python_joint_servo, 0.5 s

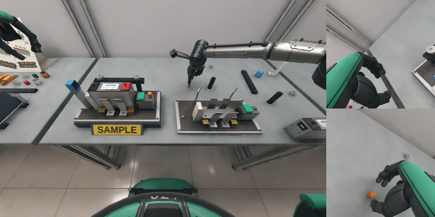R joints 108 30 -115 82 64 -63 83, 645 -153 53, -1 -1 -100, 94 -34 -1, 37, tips 15 21 124, 24 73 125, 6 73 125, -10 41 66, -21 39 60. L joints 72 82 -35 97 88 -83 3, 494 437 274, 0 0 -100, -98 17 0, 36, tips 15 -21 124, 24 -72 125, 7 -72 126, -10 -40 66, -22 -39 59. Torso joints 242. Base. Head 0 45. Camera 135 0 437, 62 0 -79, 0 -100 0
right.servo_j([1.879, 0.520, -2.012, 1.423, 1.114, -1.091, 1.446])
right.gripper.move(0.037)
right.move_thumb(0.015, 0.021, 0.124)
right.move_index(0.024, 0.073, 0.125)
right.move_middle(0.006, 0.073, 0.125)
right.move_ring(-0.010, 0.041, 0.066)
right.move_little(-0.021, 0.039, 0.060)
left.servo_j([1.259, 1.424, -0.617, 1.693, 1.528, -1.453, 0.055])
left.gripper.move(0.036)
left.move_thumb(0.015, -0.021, 0.124)
left.move_index(0.024, -0.072, 0.125)
left.move_middle(0.007, -0.072, 0.126)
left.move_ring(-0.010, -0.040, 0.066)
left.move_little(-0.022, -0.039, 0.059)
torso.move(0.242)
base.move(0.000, 0.000, 0.000)
head.move(0.001, 0.780)

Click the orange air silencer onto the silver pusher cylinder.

right.servo_j([1.822, 0.512, -2.026, 1.410, 1.051, -1.060, 1.500])
right.gripper.move(0.030)
right.move_thumb(0.015, 0.022, 0.124)
right.move_index(0.024, 0.072, 0.125)
right.move_middle(0.006, 0.071, 0.125)
right.move_little(-0.021, 0.039, 0.059)
left.servo_j([1.259, 1.425, -0.617, 1.694, 1.529, -1.452, 0.055])
left.gripper.move(0.037)
left.move_thumb(0.016, -0.021, 0.124)
left.move_middle(0.007, -0.073, 0.126)
left.move_little(-0.021, -0.039, 0.059)
